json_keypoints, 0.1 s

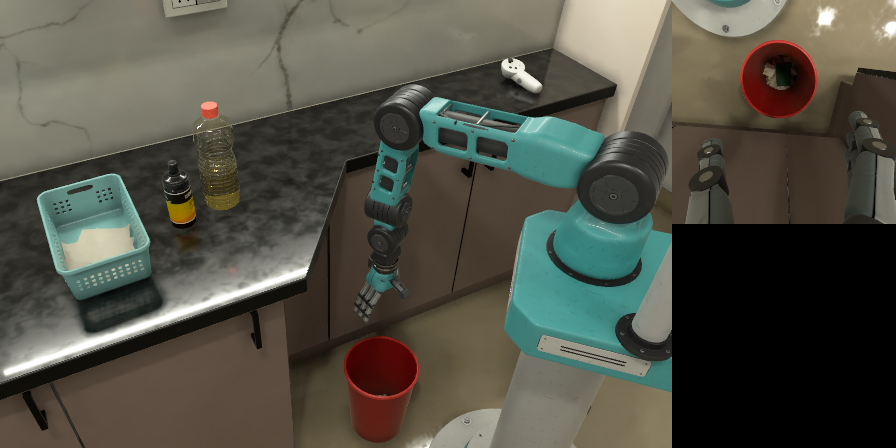R 420 -100 529, 1 0 -100, 59 81 1, 106, tips 0 -64 122, 19 63 123, 0 63 123, -19 63 123. Camera 207 900 1652, 24 -72 -65, -95 -32 1
{"arm": {"points": [418.4, -99.7, 648.5, 382.8, -150.7, 528.1, 456.7, -48.8, 528.9], "thumb": [0.0, -64.4, 122.0], "index": [19.3, 62.7, 123.1], "middle": [0.0, 62.9, 123.2], "ring": [-19.3, 63.0, 123.4]}}

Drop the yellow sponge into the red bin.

{"done": true}
